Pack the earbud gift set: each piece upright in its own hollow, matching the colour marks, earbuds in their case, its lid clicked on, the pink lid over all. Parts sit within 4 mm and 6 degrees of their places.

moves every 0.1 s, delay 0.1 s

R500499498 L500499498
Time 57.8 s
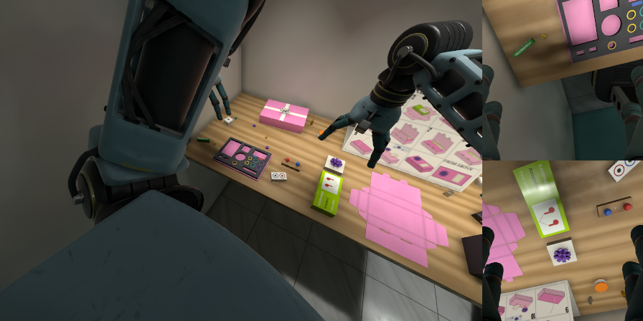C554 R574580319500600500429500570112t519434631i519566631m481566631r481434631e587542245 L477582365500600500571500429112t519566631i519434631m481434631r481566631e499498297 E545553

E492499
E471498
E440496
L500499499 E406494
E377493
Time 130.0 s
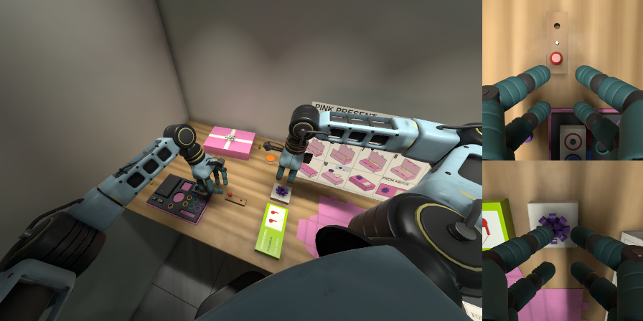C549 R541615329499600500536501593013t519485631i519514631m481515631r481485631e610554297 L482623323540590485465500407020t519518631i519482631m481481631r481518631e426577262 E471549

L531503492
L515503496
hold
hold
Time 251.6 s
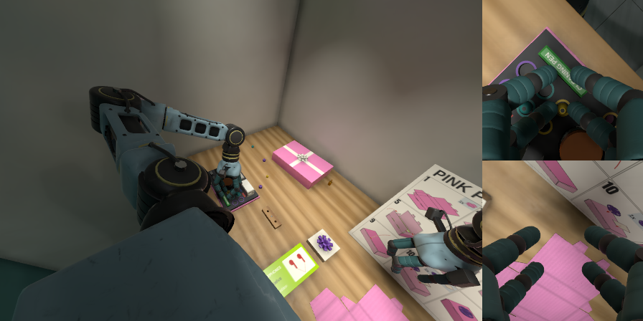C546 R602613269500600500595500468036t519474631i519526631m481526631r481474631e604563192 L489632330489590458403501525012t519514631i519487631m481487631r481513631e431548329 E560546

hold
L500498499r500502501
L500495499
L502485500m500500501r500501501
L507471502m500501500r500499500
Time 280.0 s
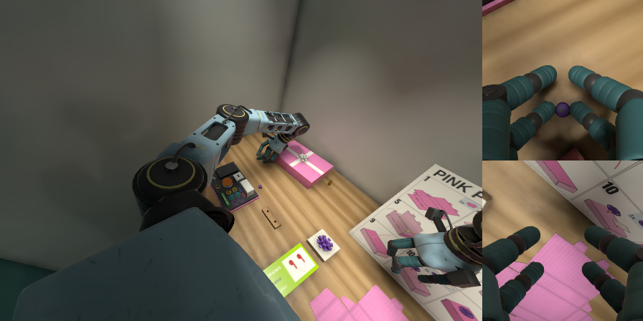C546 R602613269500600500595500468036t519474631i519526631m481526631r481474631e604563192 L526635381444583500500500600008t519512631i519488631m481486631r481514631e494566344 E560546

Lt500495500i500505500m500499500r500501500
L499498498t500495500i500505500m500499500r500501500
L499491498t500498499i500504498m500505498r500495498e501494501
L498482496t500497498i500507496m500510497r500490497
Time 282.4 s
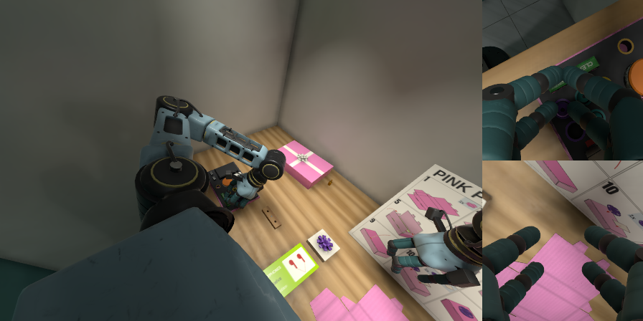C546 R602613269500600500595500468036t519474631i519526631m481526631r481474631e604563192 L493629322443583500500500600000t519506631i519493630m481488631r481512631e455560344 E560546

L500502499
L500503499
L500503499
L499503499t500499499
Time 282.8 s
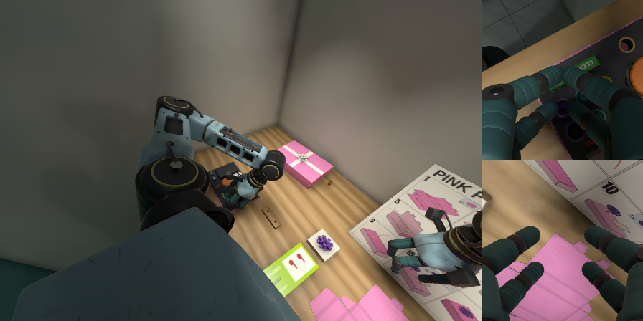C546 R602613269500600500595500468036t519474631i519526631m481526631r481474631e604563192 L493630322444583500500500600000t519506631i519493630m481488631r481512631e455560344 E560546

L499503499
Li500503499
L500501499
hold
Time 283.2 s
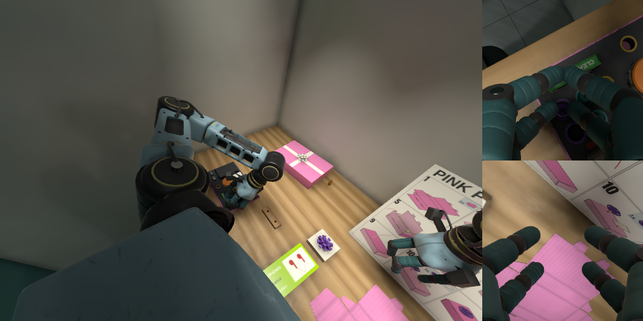C546 R602613269500600500595500468036t519474631i519526631m481526631r481474631e604563192 L493631322443582500500500600000t519507630i519493630m481488631r481512631e456561344 E560546

hold
Lt500499500i500502499m500505498r500495498
Lt500504500i500497500m500501499r500499499
Lt500509501i500491501m500497500r500503500
Lt500510501i500490501m500495500r500504500
Lr500504500
Lt500503500i500496500m500496500r500504500
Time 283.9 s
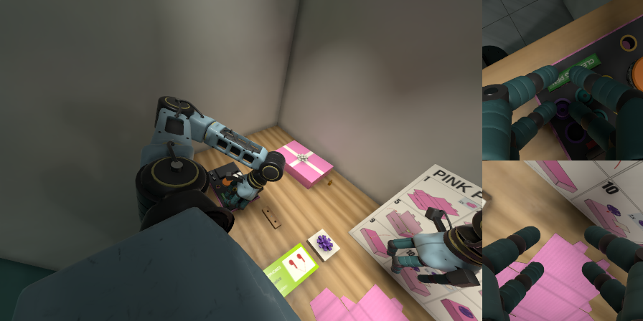C546 R602613269500600500595500468036t519474631i519526631m481526631r481474631e604563192 L493631322444583500500500600011t519514631i519487631m481486631r481514631e456561344 E560546

Lt500500499m500496500
Lr500503500
L499498498
L499495498
L501484500500498500500m500500501r500499500
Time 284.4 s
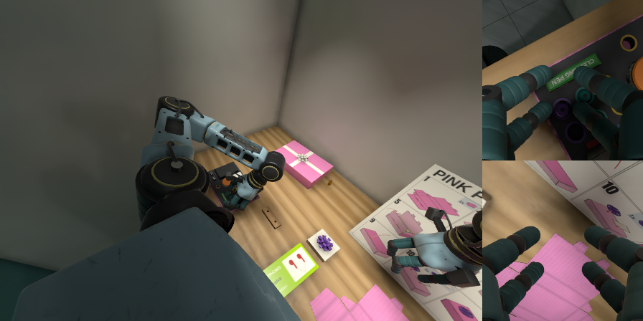C546 R602613269500600500595500468036t519474631i519526631m481526631r481474631e604563192 L493631322444583500500500600017t519517631i519483631m481482631r481518631e456561344 E560546

L505470503500495500500m500501500
L516461511500489500500t500500501m500502500
L532463522500482500500e516493506
L546474533500476500500e530495509
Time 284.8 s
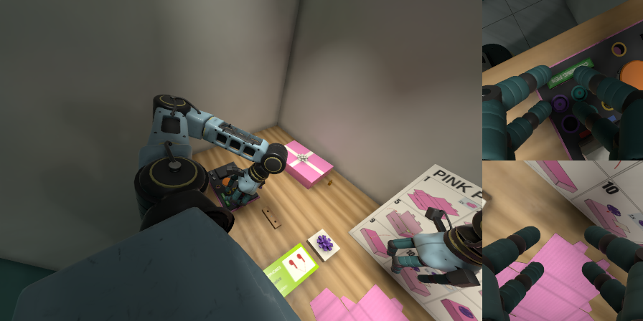C546 R602613269500600500595500468036t519474631i519526631m481526631r481474631e604563192 L495623324444583497494500600017t519517631i519483631m481482631r481517631e454559344 E560546

L555489539500473500500
L552507538500474500500
L543524531500477500500
L529532521501483500500
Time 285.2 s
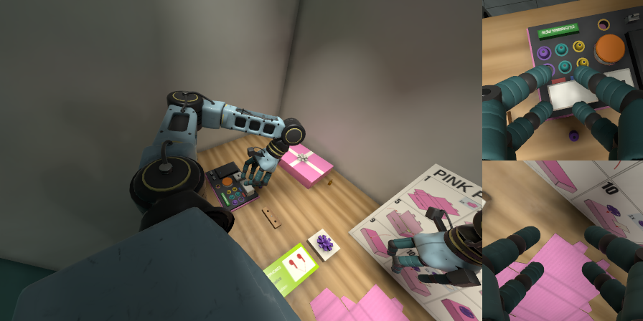C546 R602613269500600500595500468036t519474631i519526631m481526631r481474631e604562192 L512618336447582480465501594017t519517631i519483631m481483631r481517631e466558347 E560546

L516530511501489499500
L507520504
L502510500
hold
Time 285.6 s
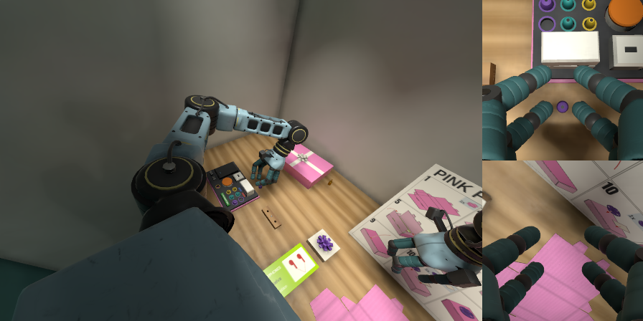C546 R602613269500600500595500468036t519474631i519526631m481526631r481474631e604562192 L519627341451582471450501587017t519517631i519483631m481483631r481517631e473561347 E560546

hold
L500500499501500500500
hold
hold
L499500498t500504500i500496500m500496500r500504500
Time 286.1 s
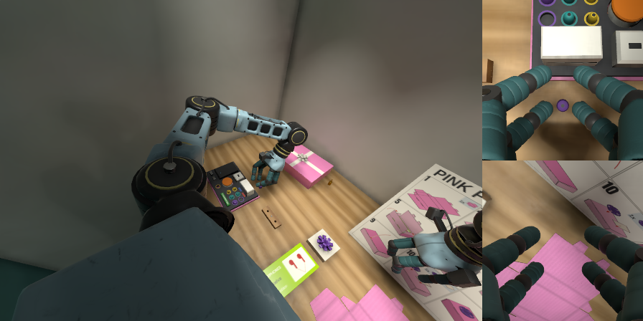C546 R602613269500600500595500468036t519474631i519526631m481526631r481474631e604562192 L520629341451583472450500587017t519517631i519483631m481483631r481517631e474562347 E560546

L498502498
L498505498
L498509498
L499512498
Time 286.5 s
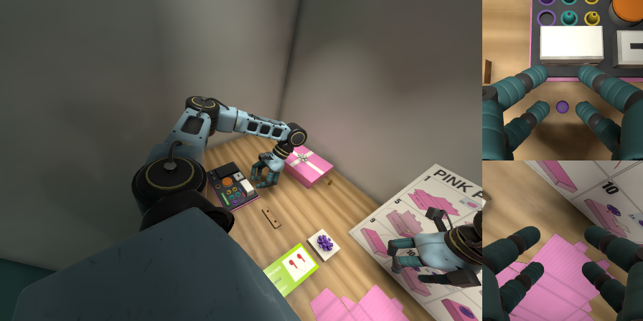C546 R602613269500600500595500468036t519474631i519526631m481526631r481474631e604562192 L519630341451583472450500587025t519520632i519480631m481480631r481521631e474562347 E560546

L499513498
L500510499
L500507499
hold
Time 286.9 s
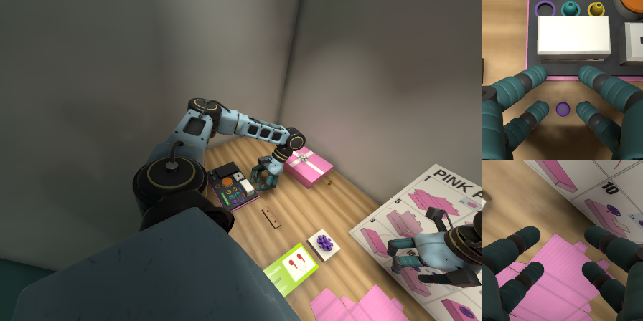C546 R602613269500600500595500468036t519474631i519526631m481526631r481474631e604562192 L519634341451582472450500587025t519521632i519479631m481479631r481521631e474563347 E560546

hold
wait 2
L499500499t500494500i500505500m500505500r500495500
L499501499
Lt500494500i500505500m500505500
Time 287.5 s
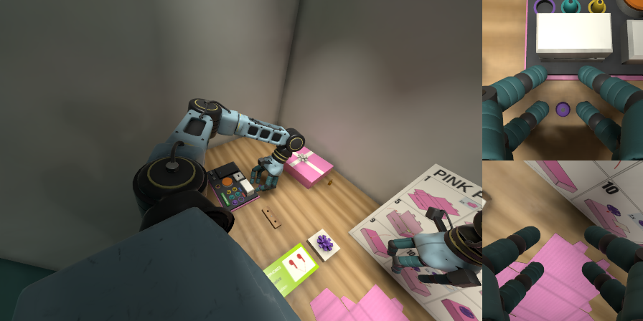C546 R602613269500600500595500468036t519474631i519526631m481526631r481474631e604562192 L519635341451583472450500587023t519519632i519480631m481480631r481520631e475563347 E560546

Lt500494500i500506500m500505500r500495500
Lt500494500i500505500m500505500r500495500
Lt500494500i500505500m500505500
Lt500494500i500506500m500505500r500495500
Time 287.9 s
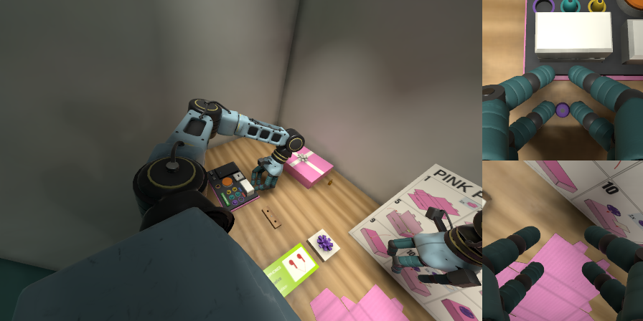C546 R602613269500600500595500468036t519474631i519526631m481526631r481474631e604562192 L519635341451583472450500587008t519511632i519487631m481486631r481514631e475564347 E560546

Lt500495500i500505500m500500499r500501500
Li500506500m500499500
L500499499t500498499i500502499m500504499r500496499
L500495499500499500500t500495497i500507497m500509497r500491497
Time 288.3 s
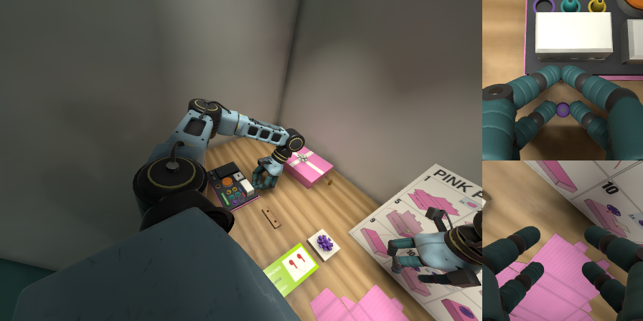C546 R602613269500600500595500468036t519474631i519526631m481526631r481474631e604562192 L519635341451583472450500587000t519506632i519492632m481487631r481514631e475564347 E560546

L500488498500498500500t500496498i500504497m500508498r500493498
L498473496500495500500
L494460493500490500500i500504498m500506498r500494498
L484452485500483500500
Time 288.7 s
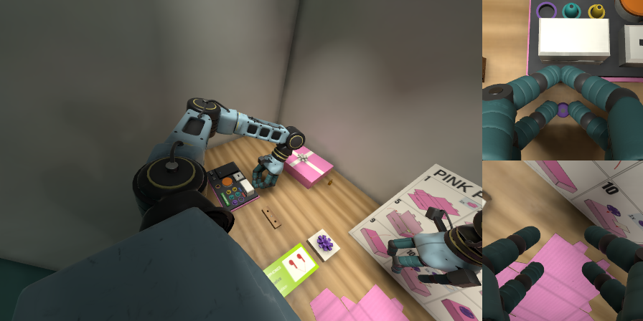C546 R602613269500600500595500468036t519474631i519526631m481526631r481474631e604562192 L519632341452583471448500586000t519505631i519492631m481488631r481513631e473563347 E560546

L472454475500478500500
L460471465500474500500
L455493460499473501500
L461517464498476501500
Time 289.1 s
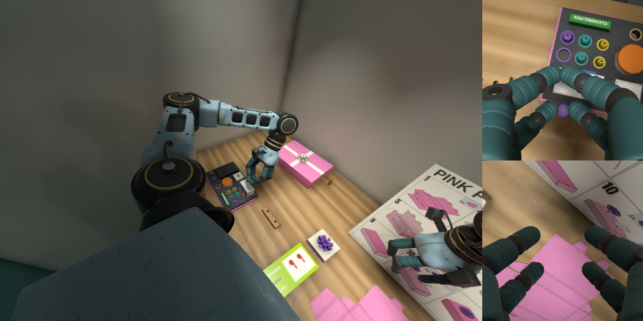C546 R602613269500600500595500468036t519474631i519526631m481526631r481474631e604563192 L512617334460584462430500572000t519504631i519492631m481488631r481513631e458558345 E560546

L472531473498480501500
L484533485499487501500t500498499i500504498
L492526493499492501500
L497514497500496500500
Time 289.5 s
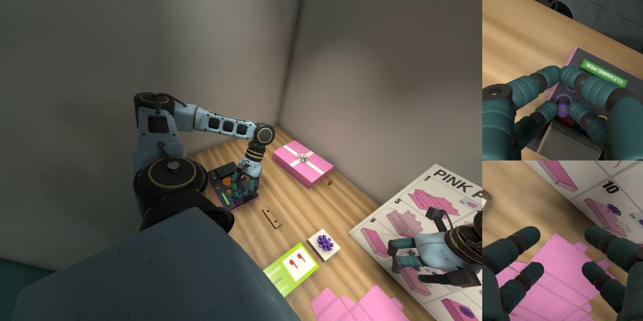C546 R602613269500600500595500468036t519474631i519526631m481526631r481474631e604563192 L501625324470583452415500552000t519505631i519492631m481488631r481513631e446556340 E560546

hold
L499501498
hold
hold
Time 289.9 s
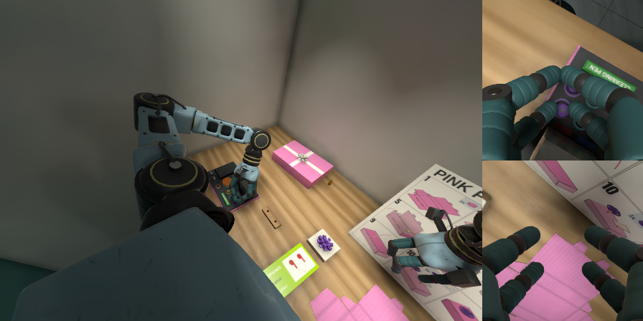C546 R602613269500600500595500468036t519474631i519526631m481526631r481474631e604563192 L501629323472583451413500549000t519505631i519492631m481488631r481513631e445556340 E560546

hold
hold
L500499499
hold
L501500499t500498499
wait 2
Li500503499
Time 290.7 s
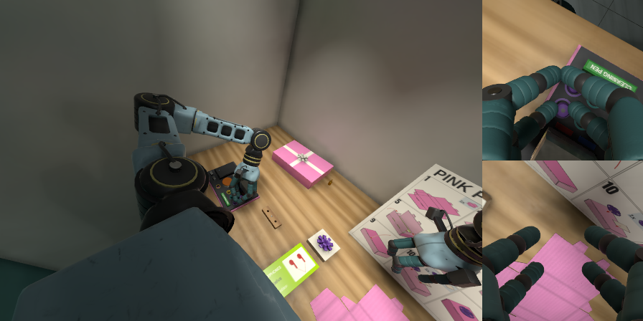C546 R602613269500600500595500468036t519474631i519526631m481526631r481474631e604563192 L501629323472583451413500549000t519505631i519492631m481488631r481513631e445556340 E560546

L499499499
hold
L500501498
L500502498
L500503498
L500503498
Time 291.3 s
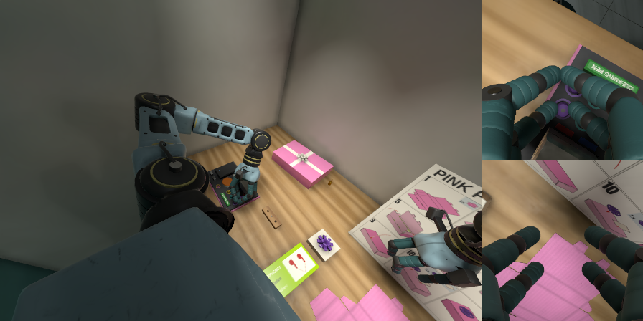C546 R602613269500600500595500468036t519474631i519526631m481526631r481474631e604563192 L501630323472583451413500549000t519505631i519492631m481488631r481513631e446556340 E560546

L500503498
L500503499
hold
hold
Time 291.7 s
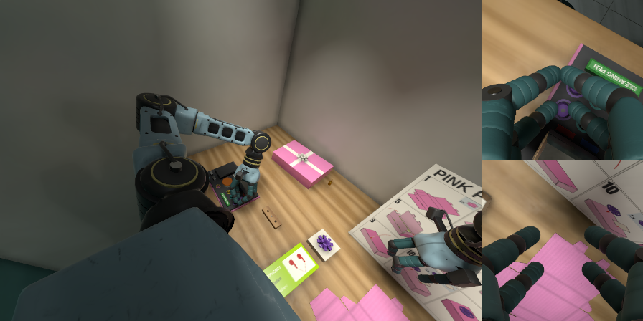C546 R602613269500600500595500468036t519474631i519526631m481526631r481474631e604563192 L501631323472583451413500550000t519505631i519492631m481488631r481513631e446557340 E560546

hold
Lt500500499i500502499m500505498r500495498
Lt500505500i500498500m500501499r500498499
Lt500511500i500492500m500497499r500502499
Lt500511501i500491501m500495500r500503500
Lm500495500r500504500
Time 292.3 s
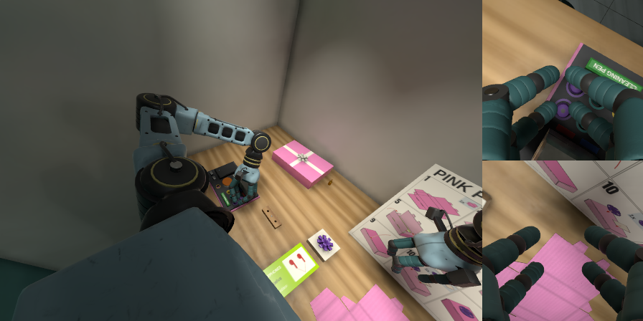C546 R602613269500600500595500468036t519474631i519526631m481526631r481474631e604563192 L501631323472583451413500549004t519510631i519490631m481488631r481514631e446557340 E560546

Lm500495500
L499498498t500501500i500499500
L499494498
L505485500500498499500m500500501
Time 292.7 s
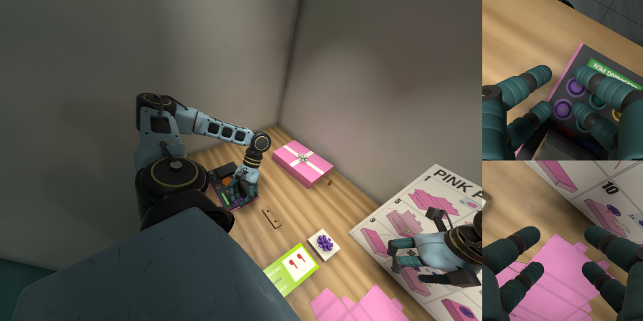C546 R602613269500600500595500468036t519474631i519526631m481526631r481474631e604563192 L501631323472583451413500549018t519517631i519483631m481482631r481517631e446557340 E560546

L515473502501494499500m500501500
L531469505502488499500r500499500
L549472508504483499500m500501500
L564480511505477498500
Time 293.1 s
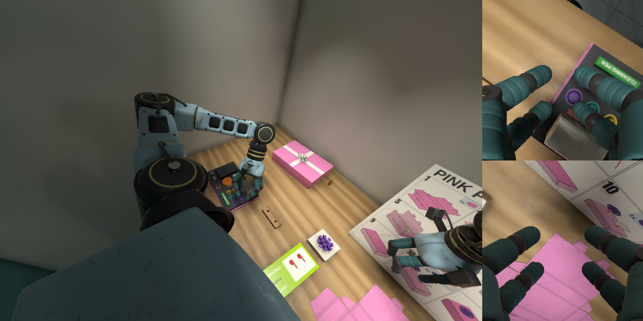C546 R602613269500600500595500468036t519474631i519526631m481526631r481474631e604563192 L508623324477584450409500542018t519517631i519483631m481483631r481517631e446556340 E560546

L573488512506473498500e541503515
L576494513507469498500e543501513
L576497512507467498500
L576499513508466499500
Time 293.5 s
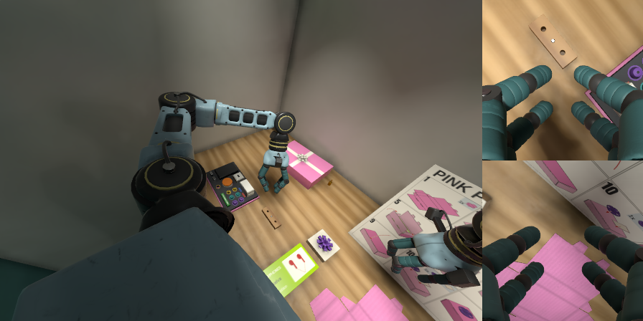C546 R602613269500600500595500468036t519474631i519526631m481526631r481474631e604563192 L532619329493587452401499511018t519517631i519483631m481483631r481516631e459558345 E560546

L577500513509465499500
L578500514509465500500
L578500514509465500500e556498499
L578500515508467501500
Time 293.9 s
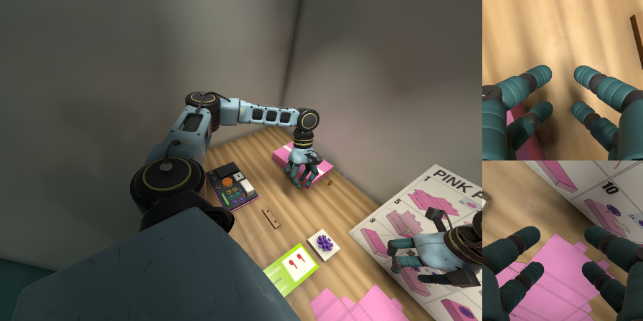C546 R602613269500600500595500468036t519474631i519526631m481526631r481474631e604563192 L559619335510592461404498471018t519517631i519483631m481483631r481516631e475559347 E560546

L578501516508469501500
L574503515507472502500
L568507513506477501500
L554510510504482501500
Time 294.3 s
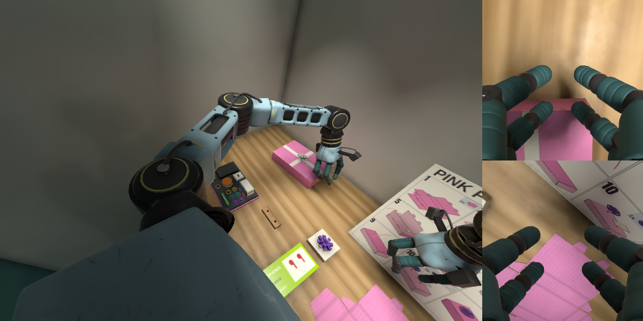C546 R601613269500600500595500468036t519474631i519526631m481526631r481474631e604562192 L585620341518595473420498440018t519517631i519483631m481483631r481516631e497558344 E560546

L536513507503488500500
L519511504
L507507501502497499500
L502503500
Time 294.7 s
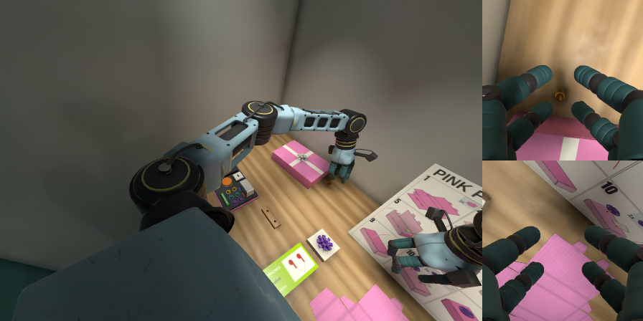C546 R601613269500600500595500468036t519474631i519526631m481526631r481474631e604562192 L597624344520595478429499430018t519517631i519483631m481483631r481516631e512560337 E560546

hold
hold
hold
L499506499t500502500i500497500m500497500r500503500
L499512500
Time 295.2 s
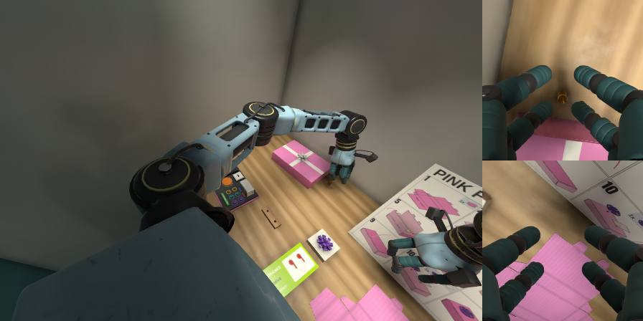C546 R601613269500600500595500468036t519474631i519526631m481526631r481474631e604562192 L598624344521595479429500429018t519517631i519483631m481483631r481516631e513561337 E560546

L499520500r500503500
L499522499
L499520499
L499514499
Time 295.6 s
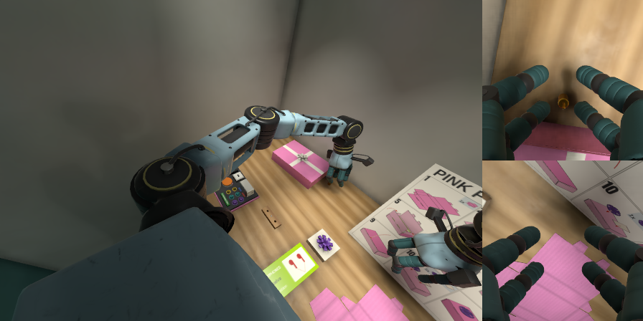C546 R601613269500600500595500468036t519474631i519526631m481526631r481474631e604562192 L598630344521595479429500429022t519519631i519480631m481480631r481519631e513564336 E560546

L499507499
hold
hold
hold
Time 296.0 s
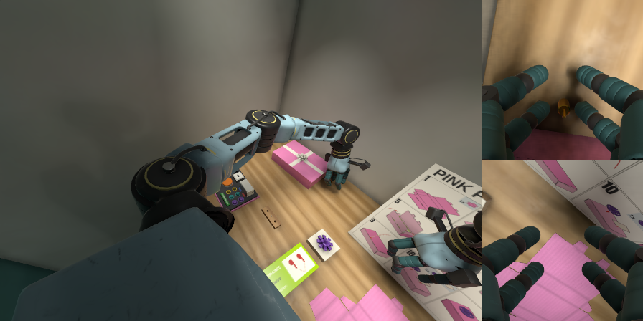C546 R601613269500600500595500468036t519474631i519526631m481526631r481474631e604562192 L598634344521595479429500429023t519519631i519480631m481480631r481519631e514566335 E560546

hold
hold
L498499499
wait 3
Lt500494500i500506500m500505500r500495500
L499500499
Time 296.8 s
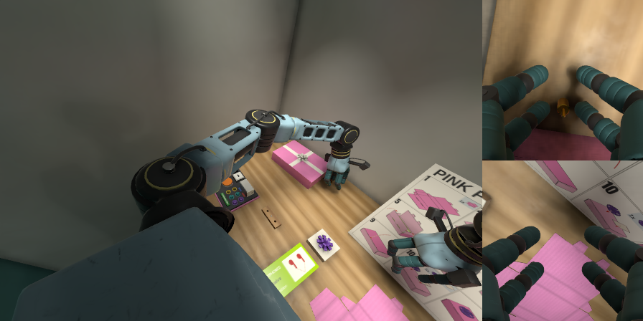C546 R601613269500600500595500468036t519474631i519526631m481526631r481474631e604562192 L598634344521595479429500429022t519519631i519480631m481480631r481519631e514565336 E560546

Lt500494500i500506500m500505500r500495500
Lt500494500i500506500m500505500r500495500
Lt500494500i500506500m500505500r500495500
Lt500494500i500506500m500505500r500495500
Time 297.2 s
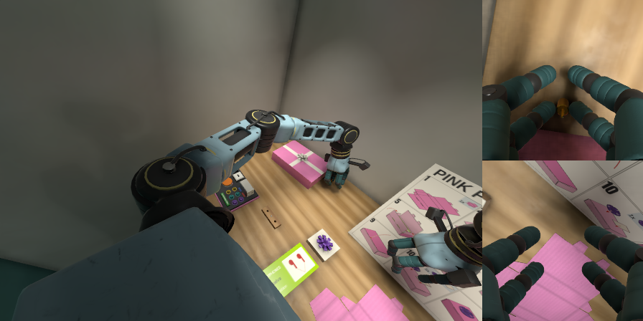C546 R601613269500600500595500468036t519474631i519526631m481526631r481474631e604562192 L598634345521595479429500429007t519511631i519488631m481486631r481513631e514566336 E560546

Lt500494500i500506500m500501500r500500499
Lt500498499m500502499r500498499
Lt500497498i500505497m500507497r500493497
L499498499i500504497r500493498e503496498
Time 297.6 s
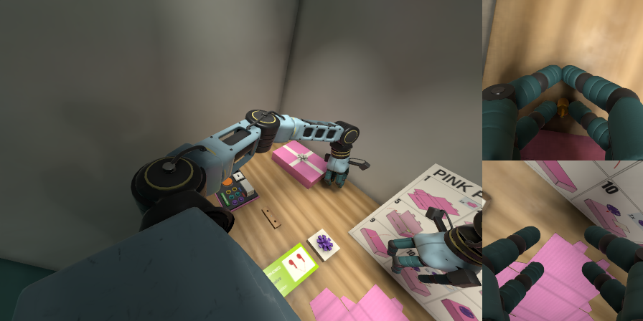C546 R601613269500600500595500468036t519474631i519526631m481526631r481474631e604562192 L598634345521595479429500429000t519506631i519492632m481487632r481513631e514566336 E560546

L498491498501501500500
L497481498501502500500m500506498
L489466498500505500500
L479454497500509500500
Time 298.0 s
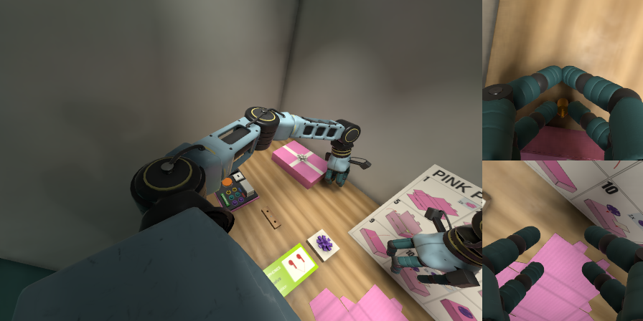C546 R601613269500600500595500468036t519474631i519526631m481526631r481474631e604563192 L597631344521596479428501430000t519506631i519493631m481488631r481512631e513564336 E560546

L461449496500513500500
L445452495500517501500
L431461495499520501500e440484522
L424471494499522501500e437488517
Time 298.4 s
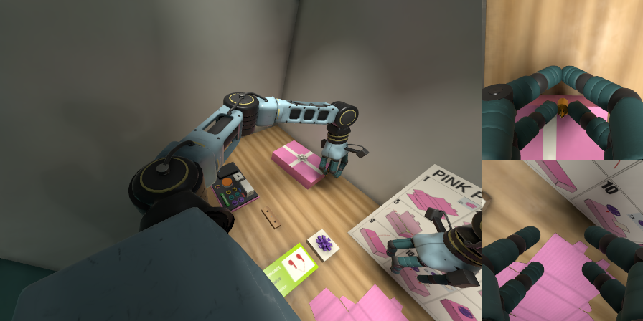C546 R601613269500600500595500468036t519474631i519526631m481526631r481474631e604563192 L584615343518596477419501442000t519506631i519493630m481488631r481512631e501557343 E560546

L420480494499524501500e435492510
L418486494499525502500
L417491494499526502500
L417494494499527502500
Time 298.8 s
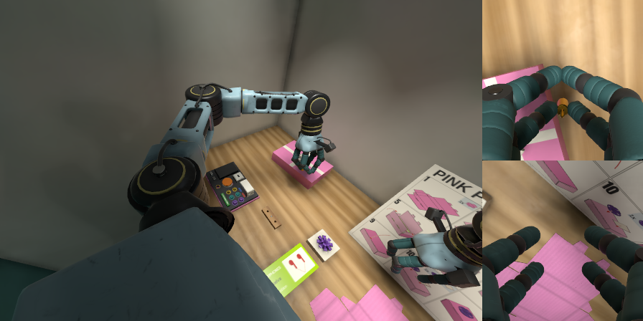C546 R602613269500600500595500468036t519474631i519526631m481526631r481474631e604563192 L557608341511596473406502466000t519506631i519493630m481488631r481512631e477554348 E560546

L417497494499527502500
L417499494499528502500
L417501494499527502500
L417504494500527502500
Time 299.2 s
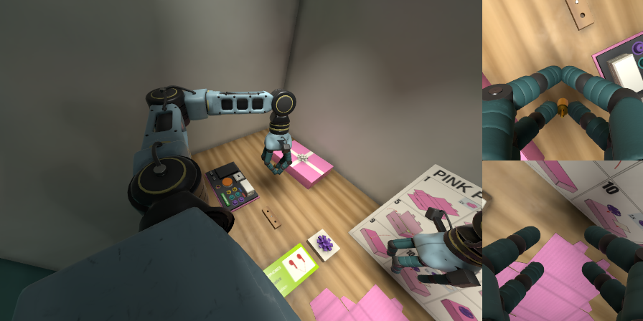C546 R602613269500600500595500468036t519474631i519526631m481526631r481474631e604563192 L529607339502596471400502498000t519506631i519493630m481488631r481512631e455554344 E560546

L417508495500525502500e442503467
Re500501501 L418512495500524502500e445505461
L420518496499523502500e450504455
L424524495499521502500e455499456
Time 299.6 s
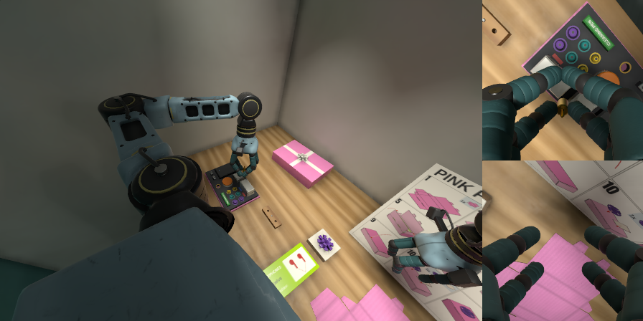C546 R602612269500600500595500468036t519474631i519526631m481526631r481474631e604562192 L501610338494596473404501527000t519506631i519493630m481488631r481512631e433554332 E560546

L435534496499518502500e466497461
L448540496500515502500e477496471
L466538498500511502500e488497485
L482529499500507501500
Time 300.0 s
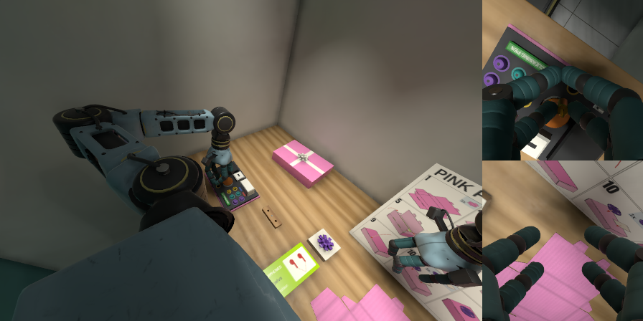C546 R602612269500600500595500468036t519474631i519526631m481526631r481474631e605562192 L480622337487596474411501546000t519506631i519493630m481488631r481512631e420554318 E560546

L493517499
hold
hold
hold
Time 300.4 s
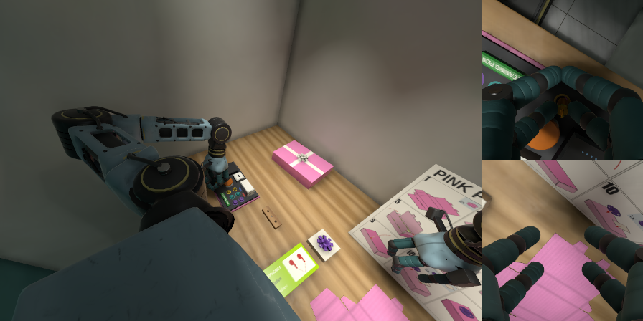C546 R602613269500600500595500468036t519474631i519526631m481526631r481474631e604562192 L477628336486595474413501550000t519506631i519493630m481488631r481512631e419554316 E560546

L499501499
L500502499
L500503499
L500503499
L500505499
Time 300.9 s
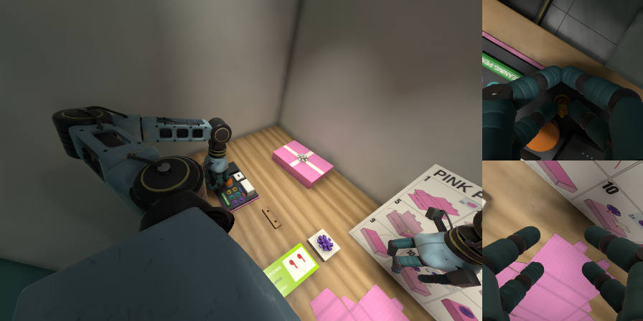C546 R602613269500600500595500468036t519474631i519526631m481526631r481474631e604562192 L477629337486596474413500550000t519506631i519493630m481488631r481512631e420554317 E560546

L500507499t500499499
L500508499
L500507499
Lt500498500
